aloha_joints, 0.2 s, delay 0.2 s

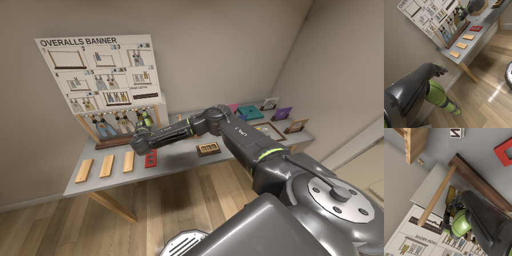R joints 77 16 -101 86 1 -82 -73, 654 -90 167, 89 -24 38, 38 -4 -92, 6, tips 18 31 107, 18 59 108, 6 45 63, -10 43 56, -22 41 51. L joints 137 107 -108 104 106 -89 -32, 328 483 239, 0 -1 -100, -81 58 -1, 96, tips 15 12 123, 21 -106 124, 4 -106 125, -13 -107 122, -28 -104 102. Torso joints 440. Base. Head -30 44. Camera 93 -38 563, 62 -36 -69, -49 -87 0
[2.386, 1.861, -1.877, 1.823, 1.851, -1.546, -0.553, 1.00, 0.015, 0.012, 0.123, 0.021, -0.106, 0.124, 0.004, -0.106, 0.125, -0.013, -0.107, 0.122, -0.028, -0.104, 0.102, 1.342, 0.285, -1.767, 1.507, 0.019, -1.435, -1.270, 0.06, 0.018, 0.031, 0.107, 0.018, 0.059, 0.108, 0.006, 0.045, 0.063, -0.010, 0.043, 0.056, -0.022, 0.041, 0.051, 0.440, 0.000, 0.000, 0.000, -0.517, 0.767]

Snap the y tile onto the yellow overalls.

[2.387, 1.861, -1.876, 1.823, 1.851, -1.546, -0.553, 1.00, 0.015, 0.012, 0.123, 0.021, -0.106, 0.124, 0.004, -0.106, 0.125, -0.013, -0.107, 0.122, -0.028, -0.104, 0.102, 1.342, 0.283, -1.767, 1.508, 0.019, -1.437, -1.269, 0.13, 0.017, 0.028, 0.106, 0.017, 0.066, 0.108, 0.006, 0.045, 0.071, -0.010, 0.041, 0.064, -0.021, 0.039, 0.058, 0.440, 0.000, 0.000, 0.000, -0.516, 0.767]
